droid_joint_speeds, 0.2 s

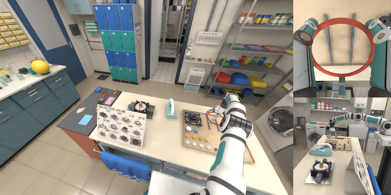R joints 21 73 36 0 72 -56, 756 -264 94, -1 1 -100, 82 58 0, 147, tips 0 -85 148, 79 -26 147, 47 65 148, -47 65 147, -79 -25 147. Torso joints 767. Base. Head 15 41. Camera 25 203 861, 72 20 -66, 26 -97 0

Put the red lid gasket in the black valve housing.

[-0.02, -0.03, 0.04, -0.01, -0.02, 0.02, 0.16, 0.000, 0.000, 0.000, 0.000, 0.000, 0.000, 0.000, 0.000, 0.000, 0.000, 0.000, 0.000, 0.000, 0.000, 0.000, 0.000, 0.000, 0.142, 0.00, 0.00, 0.00]
